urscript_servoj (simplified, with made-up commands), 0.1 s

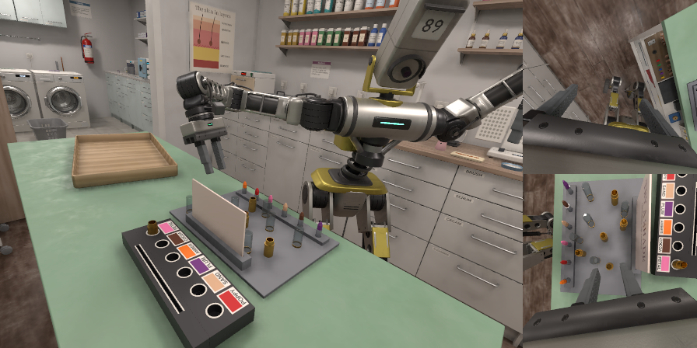R joints 88 120 -78 105 -64 90 -66, 238 -514 151, 25 32 -91, 80 -59 1, 36. L joints -17 136 46 110 138 -92 46, 337 222 305, 0 0 -100, 0 -100 0, 110. Torso joints 327. Base. Camera 884 -457 398, -92 9 -37, 6 99 9
right: servoj([1.5340, 2.0957, -1.3531, 1.8291, -1.1183, 1.5767, -1.1589])
right: rq_move(171)
left: servoj([-0.2904, 2.3708, 0.7960, 1.9153, 2.4050, -1.5984, 0.8025])
left: rq_move(0)
set_torso([0.327])
set_base([0.000, 0.000, 0.0000])

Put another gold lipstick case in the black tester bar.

right: servoj([1.5283, 2.1314, -1.4968, 1.8670, -1.1270, 1.4549, -1.2478])
left: servoj([-0.2904, 2.3701, 0.7955, 1.9168, 2.4041, -1.5975, 0.8031])
set_base([0.000, 0.000, 0.0002])
